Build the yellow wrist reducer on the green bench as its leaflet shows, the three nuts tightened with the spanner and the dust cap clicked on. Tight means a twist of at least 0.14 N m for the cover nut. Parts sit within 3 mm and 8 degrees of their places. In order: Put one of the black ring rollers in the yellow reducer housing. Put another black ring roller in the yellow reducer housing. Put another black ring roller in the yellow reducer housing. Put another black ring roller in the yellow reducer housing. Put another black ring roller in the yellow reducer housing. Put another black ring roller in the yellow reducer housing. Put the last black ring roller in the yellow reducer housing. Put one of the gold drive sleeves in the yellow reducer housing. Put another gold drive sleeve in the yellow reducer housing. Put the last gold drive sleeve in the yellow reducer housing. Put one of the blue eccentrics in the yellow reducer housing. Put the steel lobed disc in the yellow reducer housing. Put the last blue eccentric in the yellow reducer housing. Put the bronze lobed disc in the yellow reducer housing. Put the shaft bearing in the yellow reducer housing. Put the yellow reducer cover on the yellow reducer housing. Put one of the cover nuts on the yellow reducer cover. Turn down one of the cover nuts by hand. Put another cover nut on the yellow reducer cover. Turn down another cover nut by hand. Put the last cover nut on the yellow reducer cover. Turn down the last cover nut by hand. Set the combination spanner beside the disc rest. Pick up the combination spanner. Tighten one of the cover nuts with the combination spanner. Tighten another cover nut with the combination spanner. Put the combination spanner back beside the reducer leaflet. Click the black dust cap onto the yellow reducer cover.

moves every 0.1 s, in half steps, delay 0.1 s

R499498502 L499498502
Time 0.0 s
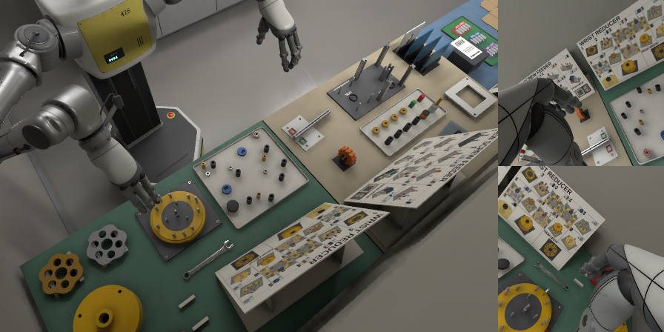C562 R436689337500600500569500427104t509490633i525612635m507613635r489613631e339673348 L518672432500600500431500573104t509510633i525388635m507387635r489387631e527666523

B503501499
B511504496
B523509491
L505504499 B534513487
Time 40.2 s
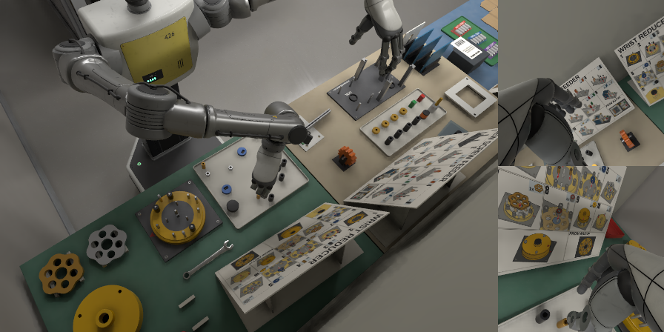C562 R518733356500600500464500407016t515528634i516573636m507547580r489544571e447650363 L578658418500600500440500580104t509510633i525388635m507387635r489387631e565660510

R522558513
R509548505
R497528501
hold
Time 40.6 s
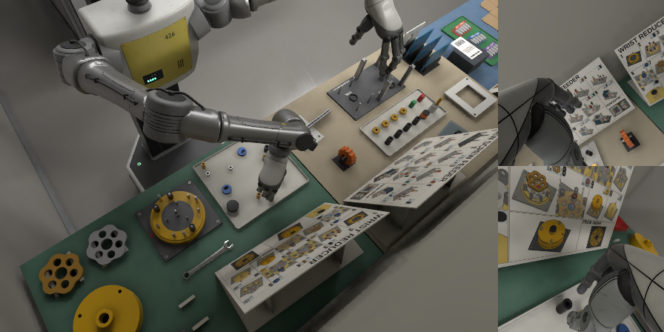C562 R523744358500600500463500407016t515528634i516573636m507547580r489544571e454659367 L578658418500600500440500580104t509510633i525388635m507387635r489387631e565660510

hold
hold
R500512496
R503528490
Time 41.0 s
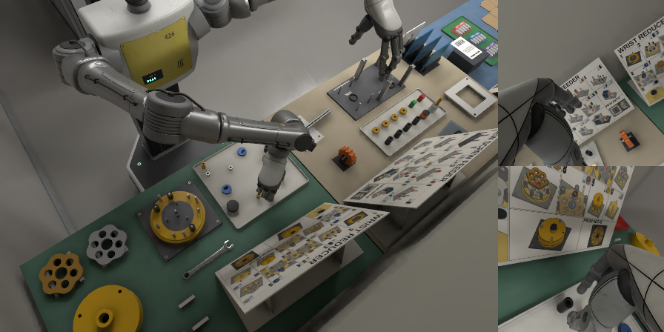C562 R523744358500600500463500407016t515528634i516573636m507547580r489544571e454660367 L578658418500600500440500580104t509510633i525388635m507387635r489387631e565660510

R501536491502500501500
R499530495
R497518501
hold
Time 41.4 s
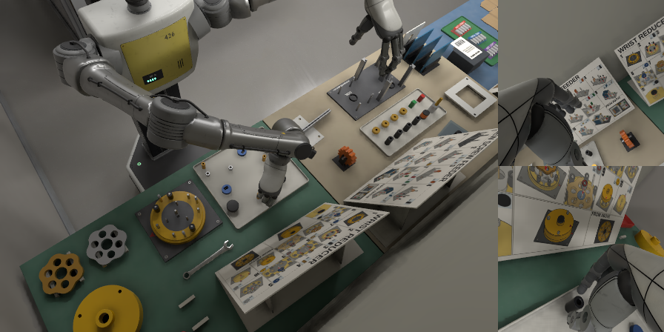C562 R523752357499600501463500407016t515528634i516573636m507547580r489544571e455665367 L578658418500600500440500580104t509510633i525388635m507387635r489387631e565660510

hold
R497498501t500501500i500498500
Rt501505500i500495500
Ri500495500
Rt501504500i500495500
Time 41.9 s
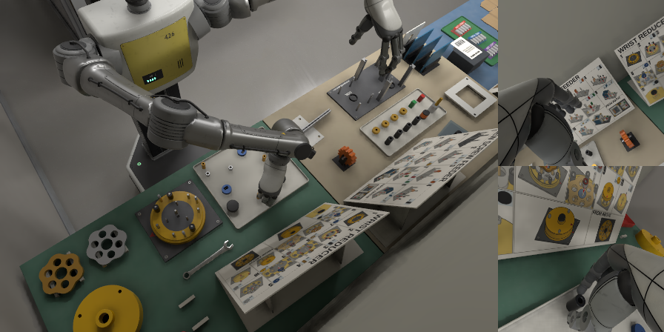C562 R523752357500600500463500407012t515531634i517570636m507547580r489544571e455665367 L578658418500600500440500580104t509510633i525388635m507387635r489387631e565660510

Rt500503500i500494500
Rt500503500i500494500
Rt501503500i501494500
Rt500502500i501496499
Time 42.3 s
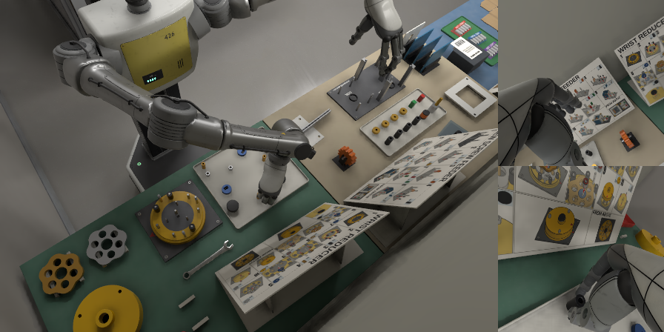C562 R523752357500600500463500407006t516534634i517565636m507547580r489544571e455665367 L578658418500600500440500580104t509510633i525388635m507387635r489387631e565660510

Rt500507498i501492497m500500498r500500499
Rt501513496i502487495m500500496r500500497
R497494501t501515495i502487495
R497478501t501515495i502486495m500500497r500500497
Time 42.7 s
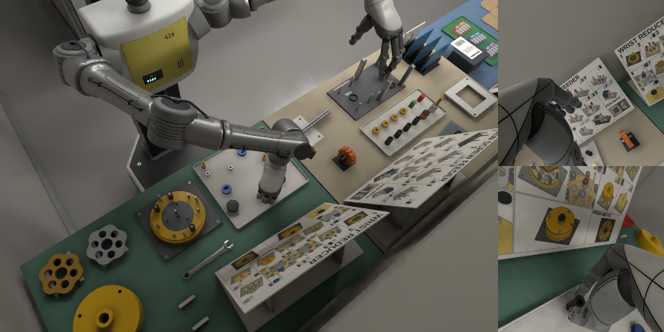C562 R523752357500600500463500407004t516534634i517563635m507547577r489544569e455665367 L578658418500600500440500580104t509510633i525388635m507387635r489387631e565660510

R496456500t501515495m500500497r500500497
R493428500t501514496m500500497r500500497
R487410499t501514496m500500497r500500497
R475416494500492500500t501514496m500500497r500501497
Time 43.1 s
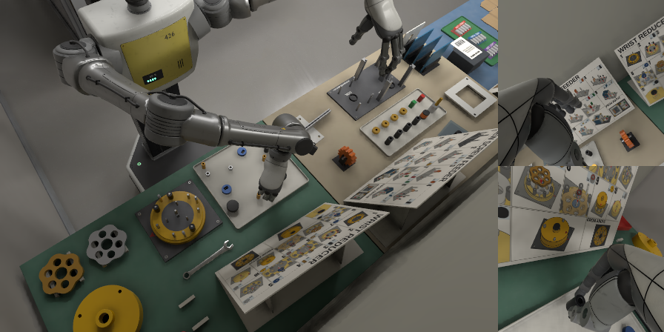C562 R523741357500600500463500407004t516535634i517563635m507547574r489544565e452656367 L578658418500600500440500580104t509510633i525388635m507387635r489387631e565660510

R461440491500484500500t501514496m500500497r500501497
R458466489500474500500t501514496m500500497
R461482491500466500500t501515496m500500497r500501498
R459492491502462501500t501515496m500501498
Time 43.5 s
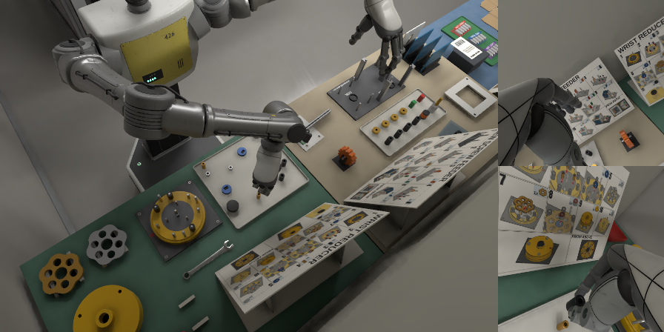C562 R516730355500600500477500403004t516535634i517563635m507547570r489545562e442647360 L578658418500600500440500580104t509510633i525388635m507387635r489387631e565660510

R452494490502462501500t501515495m500501498r500501499
R446496488500462500500t501514495r500501499e438472467
R444498487500462500500t501514495
R444498487502462501500t501514496
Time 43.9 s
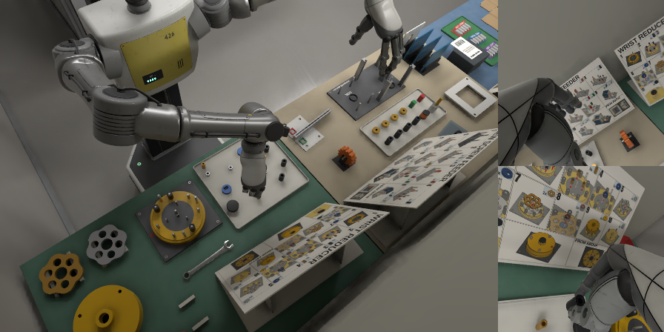C562 R508730353500600500501500400005t516535634i517563635m507548568r489546560e432642355 L578658418500600500440500580104t509510633i525388635m507387635r489387631e565660510

R444498487502464501500t501514496
R444498487500464500500t501514496
R444498487500462500500t501515496
R444498487500462500500t501515496
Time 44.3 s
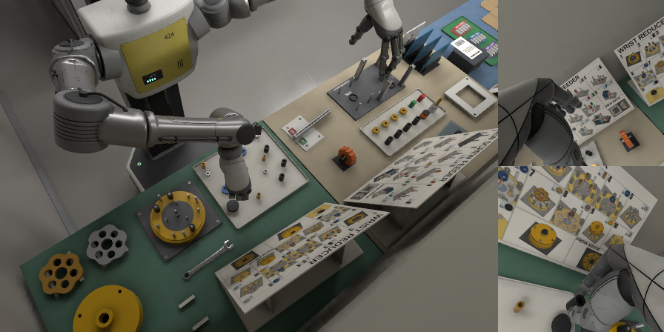C562 R497730350500600500528500404005t516535634i517563635m507548568r489546560e417638348 L578658418500600500440500580104t509510633i525388635m507387635r489387631e565660510

R443498486502462501500t501514496
R443498486502462501500t501514495
R443498489500462500500t501514495
R443498489501462498500t501514495
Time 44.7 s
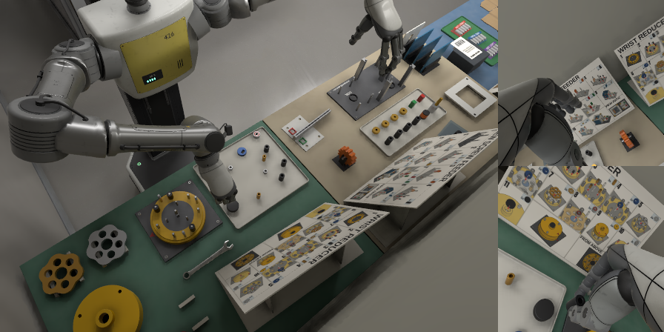C562 R486730347499600500554500416005t516535634i517563635m507548568r489546560e399638342 L578658418500600500440500580104t509510633i525388635m507387635r489387631e565660510

R444498487501462498500t501514496
R446498486502464501500t501514496e416510491
R449500488502464501500t501514496e422508497
R457504490501466498500t501515496
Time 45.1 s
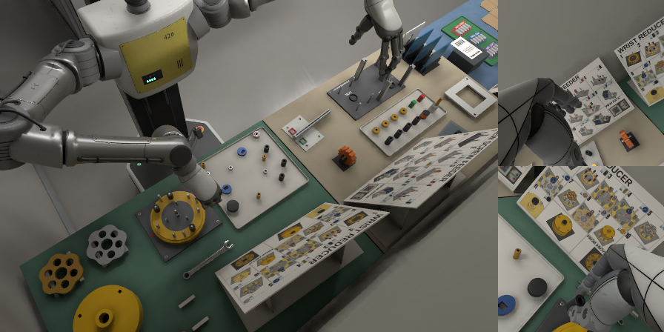C562 R474730344500600500575500434005t516535634i517563635m507548568r489546560e381639339 L578658418500600500440500580104t509510633i525388635m507387635r489387631e565660510

R463512492501472498500
R474528493502484501500
R485538498
R493526500
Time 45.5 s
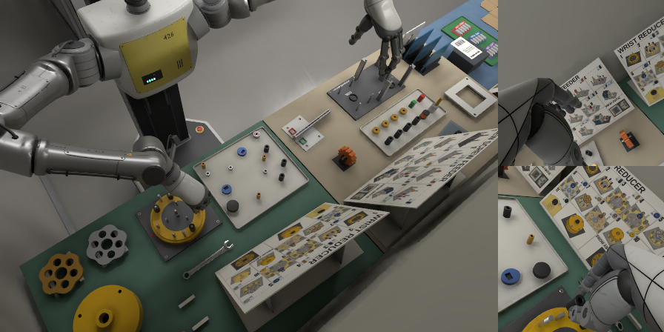C562 R467733343500600500587500450005t516535634i517563635m507548568r489546560e369642339 L578658418500600500440500580104t509510633i525388635m507387635r489387631e565660510

hold
R498498503
hold
R499500502
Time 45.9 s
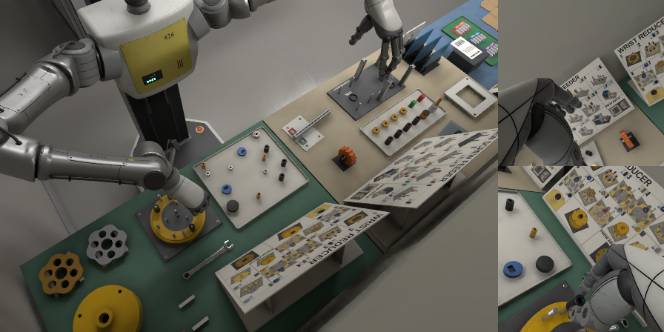C562 R466736343499600500587501450005t516535634i517563635m507548568r489546560e370644338 L578658418500600500440500580104t509510633i525388635m507387635r489387631e565660510

R499504502
R499506502
R499508502
R499508502
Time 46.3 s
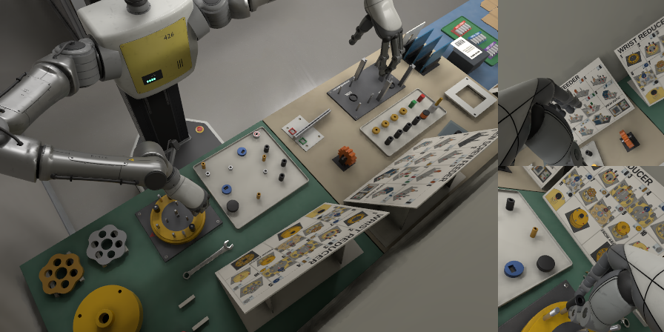C562 R467737343499600500587501450005t516535634i517563635m507548568r489546560e370645338 L578658418500600500440500580104t509510633i525388635m507387635r489387631e565660510

R497510501
R497510501
R497510501
R497508501
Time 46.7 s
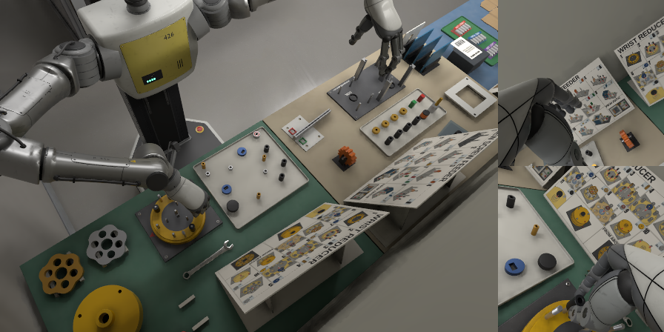C562 R467740343499600500587501450005t516535634i517563635m507548568r489546560e371646337 L578658418500600500440500580104t509510633i525388635m507387635r489387631e565660510

R497508501
R499508502
R499510502
R497510501
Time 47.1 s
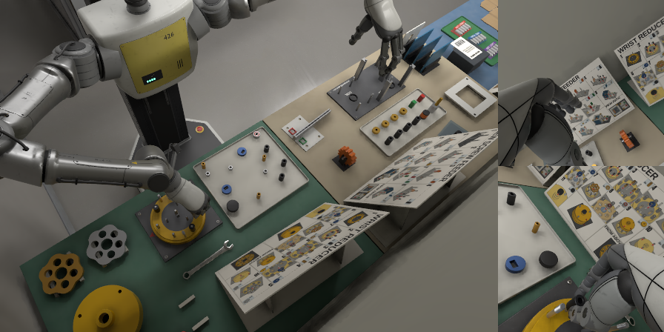C562 R467742343499600500587501450005t516535634i517563635m507548568r489546560e372647336 L578658418500600500440500580104t509510633i525388635m507387635r489387631e565660510

R497510501
R499508502
R499508502
R497508501
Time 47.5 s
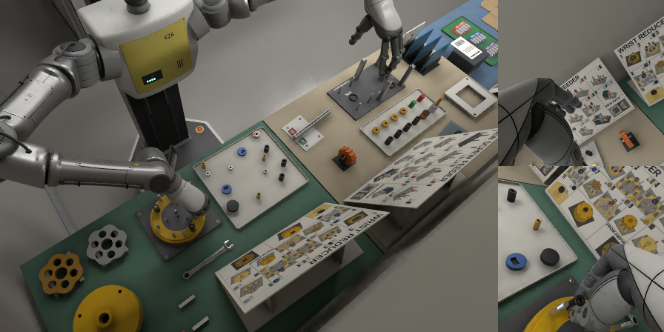C562 R466744343499600500587501450005t516535634i517563635m507548568r489546560e372648336 L578658418500600500440500580104t509510633i525388635m507387635r489387631e565660510

R497506501
hold
hold
hold
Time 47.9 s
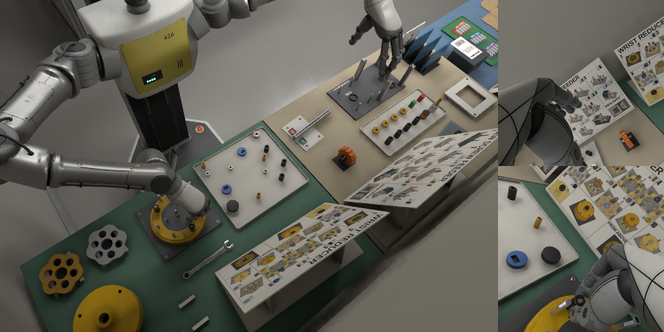C562 R466745342499600500587501450005t516535634i517563635m507548568r489546560e372649335 L578658418500600500440500580104t509510633i525388635m507387635r489387631e565660510

Rt501508498i501493498
Rt500499500i500499500
Ri500501500
hold
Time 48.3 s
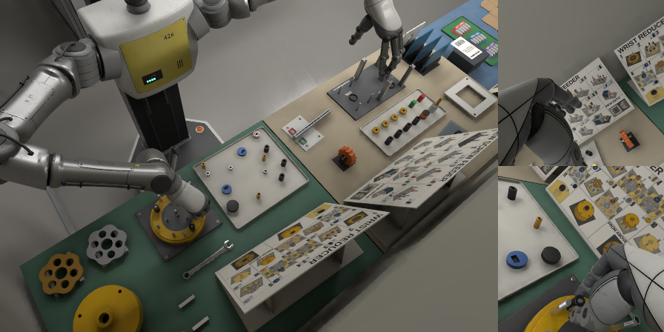C562 R466745343499600500587501450007t516533634i517564636m507548568r489546560e372649335 L578658418500600500440500580104t509510633i525388635m507387635r489387631e565660510

Rt500500499i500501500
Rt500499500i500501500
Rt499496500i499504500
hold
Rt500499500i500504500m500499503r500499503
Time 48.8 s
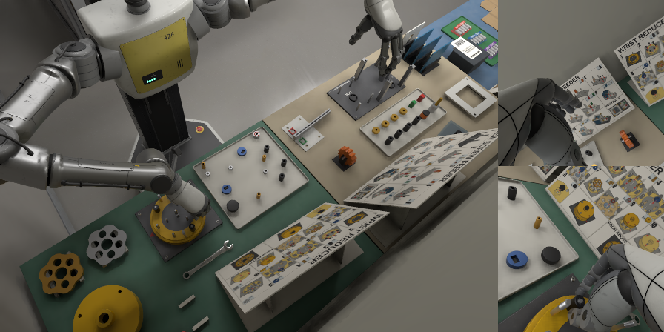C562 R466745342499600500587501450011t515531634i516567636m507548568r489546560e372649335 L578658418500600500440500580104t509510633i525388635m507387635r489387631e565660510

Rt500501500i500502500m500499505r500498506
R499488502m500497506r500498508
R499470502m499500507r500498507e496478507
R504448505r500499505e497468512
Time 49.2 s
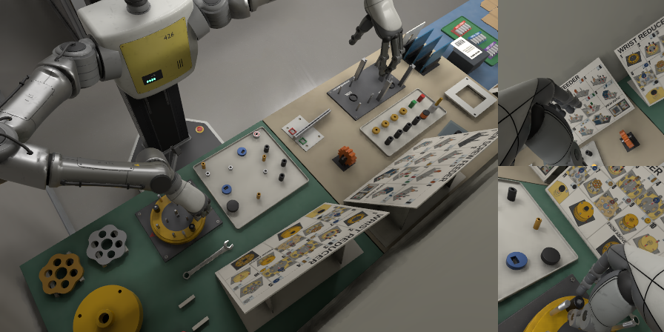C562 R467744343499600500587501450011t515531634i516570636m507546573r489544567e372649336 L578658418500600500440500580104t509510633i525388635m507387635r489387631e565660510

R514428511m500500503e501462514
R538432523500504500500t500497500i500503500m500500502e528464512
R565458535498514499500m500500502
R585486545500522500500m500500502
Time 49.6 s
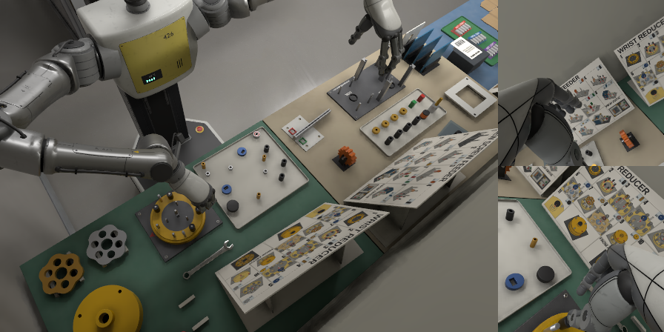C562 R472731346500600500586500448014t515529634i517572636m507546578r489543571e373641339 L578658418500600500440500580104t509510633i525388635m507387635r489387631e565660510

R595496548500522500500m500500502
R594498550498520499500e626494520
R591498550498520499500e623496528
R591498550498520499500e620502533
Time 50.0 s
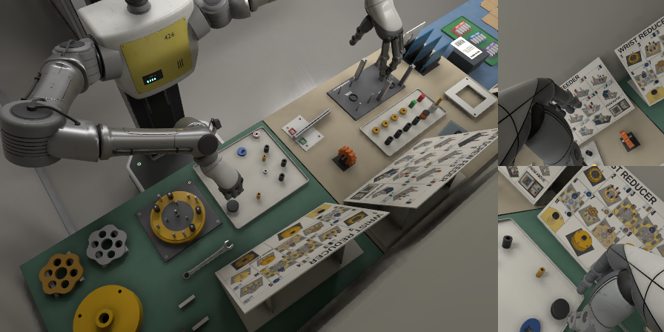C562 R492731355499600500576501435016t515528634i517573636m507547580r489543571e398639341 L578658418500600500440500580104t509510633i525388635m507387635r489387631e565660510

R592498549499518497500e614508539
R592498549499518497500
R592498549498520499500
R589502547498520499500
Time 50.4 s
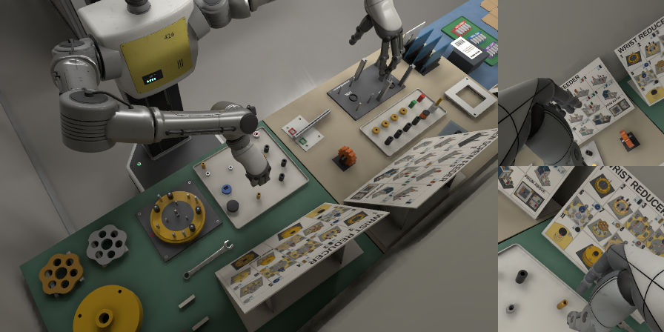C562 R512730366500600500566500425016t515528634i517574636m507547580r489543571e422640349 L578658418500600500440500580104t509510633i525388635m507387635r489387631e565660510

R584508544499522497500
R569522537499518497500
R549544527
R528556515
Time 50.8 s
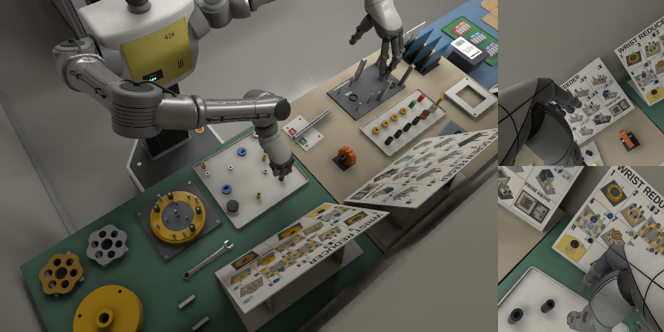C562 R530736375499600500555500417016t515528634i517574636m507547580r489543571e444647362 L578658418500600500440500580104t509510633i525388635m507387635r489387631e565660510

R511554504499500497500
R500536500
R496516500
hold
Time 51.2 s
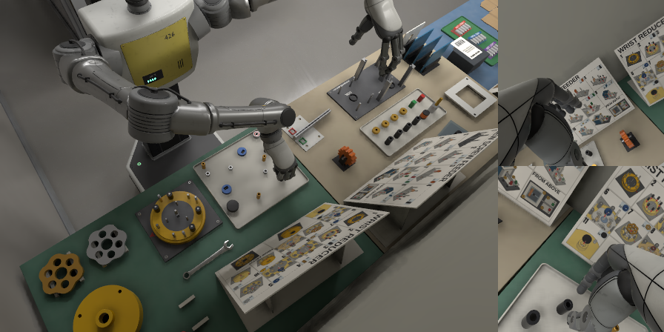C562 R532744376500600500555500417016t515528634i517574636m507547580r489543571e447652363 L578658418500600500440500580104t509510633i525388635m507387635r489387631e565660510

hold
hold
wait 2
R496498500
hold
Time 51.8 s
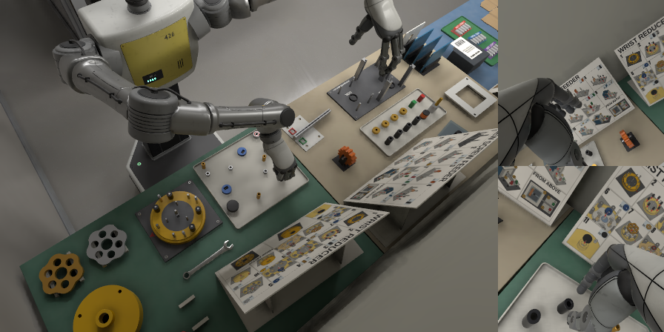C562 R531744376500600500555500417016t515528634i517574636m507547580r489543571e447652363 L578658418500600500440500580104t509510633i525388635m507387635r489387631e565660510

hold
hold
R503512499
R507528497500502500500
R505536499
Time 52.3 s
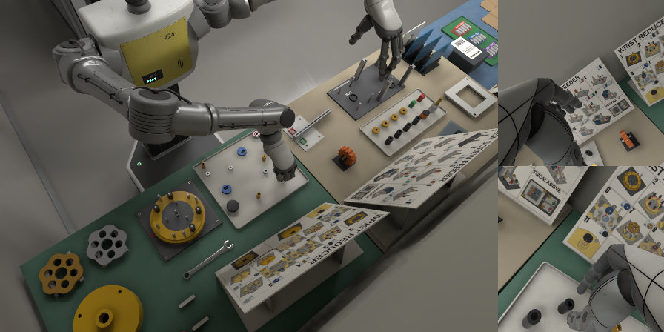C562 R532746376500600500555500417016t515528634i517574636m507547580r489543571e448653363 L578658418500600500440500580104t509510633i525388635m507387635r489387631e565660510

R500534500500500500500
R497520501
hold
hold
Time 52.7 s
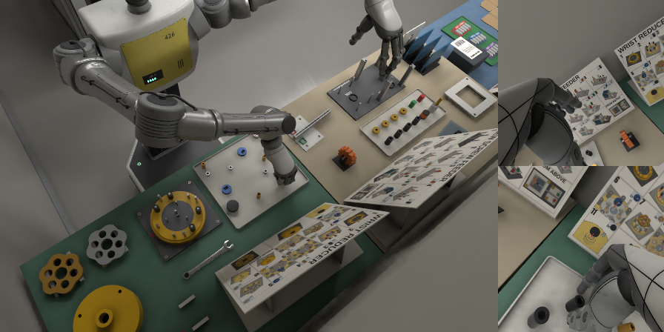C562 R533752375500600500555500416016t515528634i517574636m507547580r489543571e450657364 L578658418500600500440500580104t509510633i525388635m507387635r489387631e565660510

Rt500502500i499497500
Rt501505500i500494500
Ri500493500
Rt501504500i501493499
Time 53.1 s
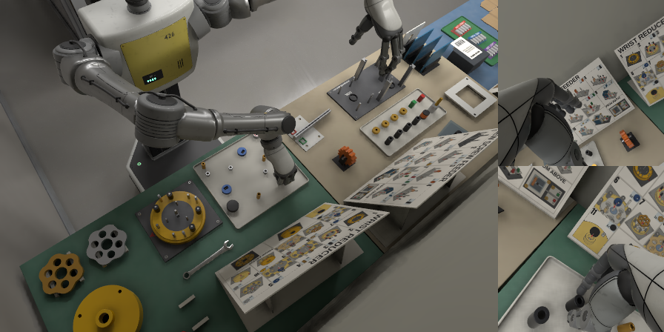C562 R533752375500600500555500416011t515531634i516570636m507547580r489543571e450658364 L578658418500600500440500580104t509510633i525388635m507387635r489387631e565660510

Rt501504500i501493499
Ri501494500
Rt500502499i500498499
Rt501507498i501493497m500500498r500501499
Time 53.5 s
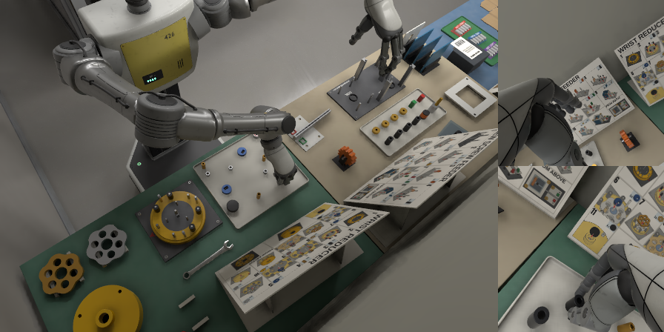C562 R533752375500600500555500416006t516533634i517564636m507547580r489543571e450657363 L578658418500600500440500580104t509510633i525388635m507387635r489387631e565660510

Rt501513496i502488495m500500496r500500497
Rt501514496i502488496r500500497
R497494501t501514496i502488496m500500497r500500497
R497478501t501513496m500500497r500500497
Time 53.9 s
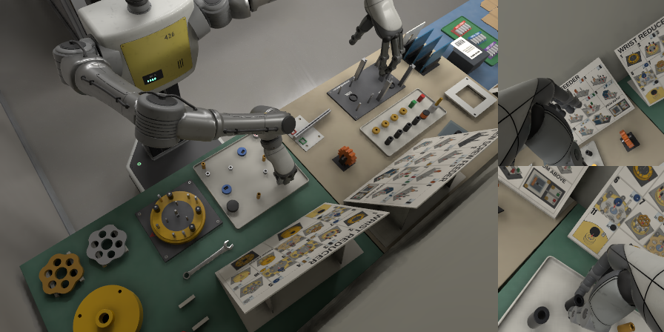C562 R533752375500600500555500416004t516535634i517563635m507547576r489543568e450658364 L578658418500600500440500580104t509510633i525388635m507387635r489387631e565660510

R497456501t501513496m500500497r500500497
R495428501t501513496m500500497r500500497
R485408498t501508498i501491498m500500497r500501497
R458414489500504500500t500507498i500493498m500500497r500501497
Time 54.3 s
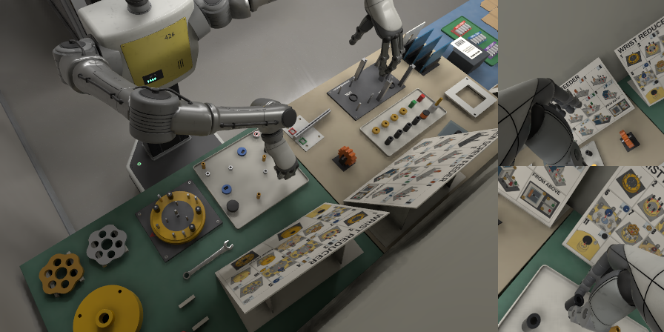C562 R532741375500600500555500416004t516535634i517564635m507547573r489544564e448653363 L578658418500600500440500580104t509510633i525388635m507387635r489387631e565660510

R430434481500508500500t500508498i501491497m500500497
R406462474502512501500t501510497i502489496m500501497r500501498e438454472
R394486471501512503500t501512497i502488496
R389498470501512503500t501513496i502487495m500501498r500502499
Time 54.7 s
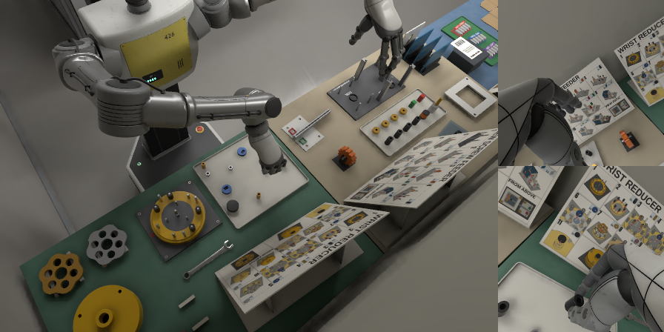C562 R517729371501600500550500413005t516535634i517563635m507548569r489545561e436641359 L578658418500600500440500580104t509510633i525388635m507387635r489387631e565660510

R389500470499514502500t501513496
R391500471499514502500t501513496
R391498471501512503500t501513496i502488496
R390500469501512503500t501513496
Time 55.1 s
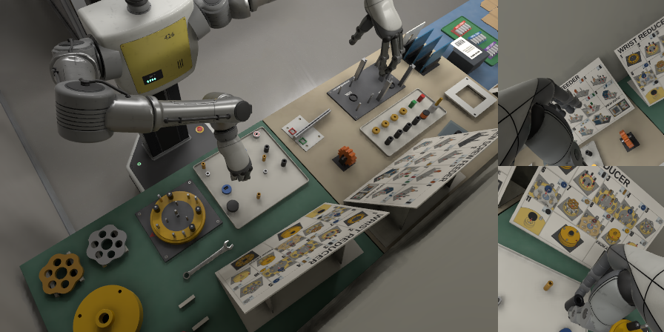C562 R495729365501600499542499409005t516535634i517563635m507548568r489547560e421635352 L578658418500600500440500580104t509510633i525388635m507387635r489387631e565660510

R390500469501514503500t501513496e423486477
R389500470501514503500t501513496e421486480
R391500471501514503500t501513496e415492482
R397508473499512502500t501513496e420502482
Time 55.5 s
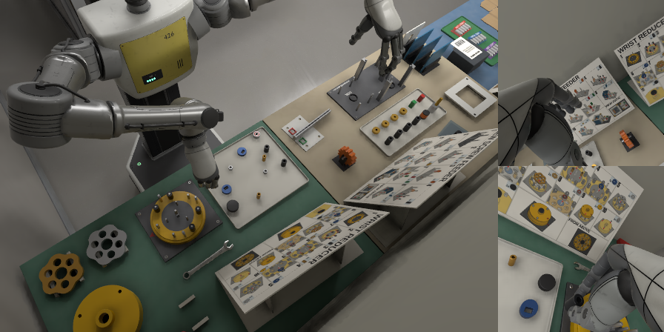C562 R473729358501600500534500406005t516535634i517563635m507548568r489547560e403632347 L578658418500600500440500580104t509510633i525388635m507387635r489387631e565660510

R408516475499510502500t501513496e432508485
R439528484501508503500t501513496
R472538492t501513496
R492528498t501510497i502489496
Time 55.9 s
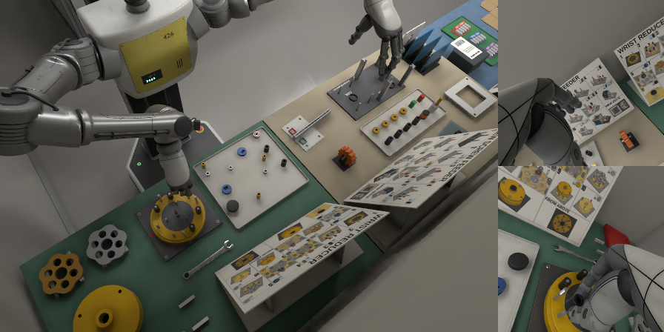C562 R458734354500600500527500404005t516535634i517563635m507548568r489547560e389633343 L578658418500600500440500580104t509510633i525388635m507387635r489387631e565660510

R497510501t500506498i501494498
Rt500504499i501495499m500500501
Rt500505499m500500502r500499501
Rt500505499r500499502
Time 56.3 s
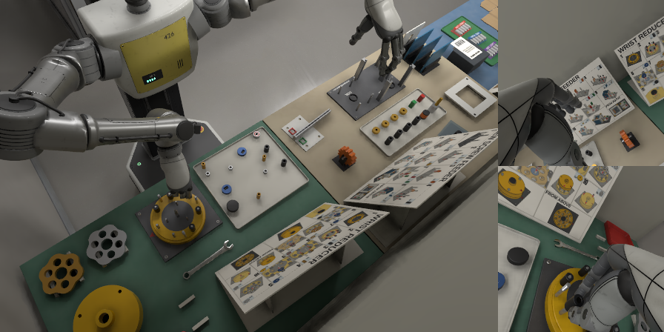C562 R457736354500600500527500404006t516534634i517564635m507548568r489547560e391635342 L578658418500600500440500580104t509510633i525388635m507387635r489387631e565660510

Rt500506499
hold
R499500502
hold
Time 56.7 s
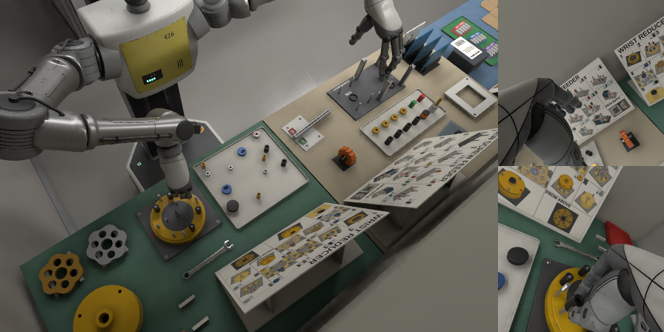C562 R457736354499600500527500404006t516534634i517564636m507548569r489546562e391635342 L578658418500600500440500580104t509510633i525388635m507387635r489387631e565660510

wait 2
R496500500
R493504496
R493508496
R494508499
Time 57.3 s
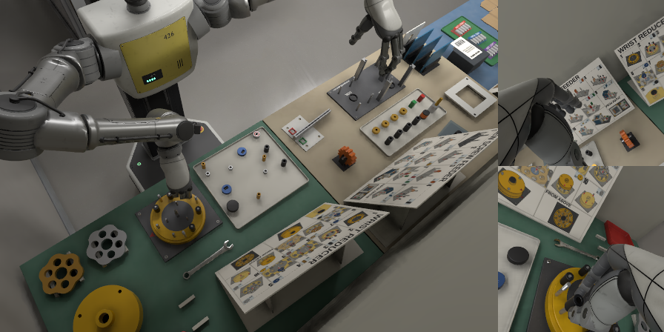C562 R457737354499600500527500404006t516534634i517564636m507548569r489546562e391635342 L578658418500600500440500580104t509510633i525388635m507387635r489387631e565660510

R497508501
R497508501
R497510501
R497510501
